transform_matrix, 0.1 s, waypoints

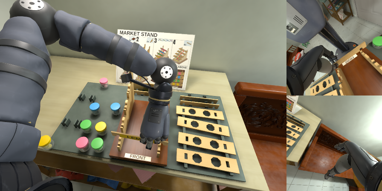R 398 -456 1148, 0 0 -100, 100 0 0, 96, tips 15 -12 123, 21 106 124, 4 106 125, -13 107 122, -28 104 102. L 331 95 950, 4 0 -100, 99 14 4, 0, tips 15 -39 124, 24 -54 125, 6 -53 125, -10 -42 56, -22 -42 51. Base. Head 22 46. Camera 124 31 1374, 64 26 -72, 38 -93 0
right matrix: 0.000 1.000 0.000 0.398 1.000 0.000 0.001 -0.456 0.001 0.000 -1.000 1.148; gripper: 0.096; thumb: 0.015 -0.012 0.123; index: 0.021 0.106 0.124; middle: 0.004 0.106 0.125; ring: -0.013 0.107 0.122; little: -0.028 0.104 0.102
left matrix: -0.141 0.989 0.041 0.331 0.990 0.141 -0.001 0.095 -0.007 0.041 -0.999 0.950; gripper: 0.000; thumb: 0.015 -0.039 0.124; index: 0.024 -0.054 0.125; middle: 0.006 -0.053 0.125; ring: -0.010 -0.042 0.056; little: -0.022 -0.042 0.051
base: 0.000 0.000 0.000
head: 0.385 0.803

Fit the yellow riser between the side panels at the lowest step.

right matrix: 0.000 1.000 0.000 0.398 1.000 0.000 0.000 -0.458 0.000 0.000 -1.000 1.148
left matrix: -0.219 0.975 0.033 0.325 0.976 0.219 -0.004 0.097 -0.011 0.032 -0.999 0.908; thumb: 0.016 -0.051 0.119; index: 0.023 -0.048 0.123; middle: 0.006 -0.046 0.121; ring: -0.011 -0.042 0.056
head: 0.375 0.803
